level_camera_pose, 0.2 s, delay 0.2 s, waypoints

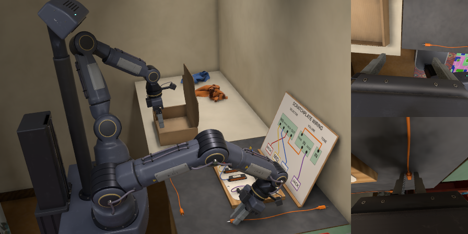R 144 960 1076, -64 77 -9, 14 0 -99, 20. L -131 777 1559, 8 100 1, 16 0 -99, 110. Base. Camera 975, -3 44 90, 100 8 0
R536740519436577491514500401020 L467694640508600501516500401110 B500500500

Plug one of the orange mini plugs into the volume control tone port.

R535739519436577491514500401000 B500499500
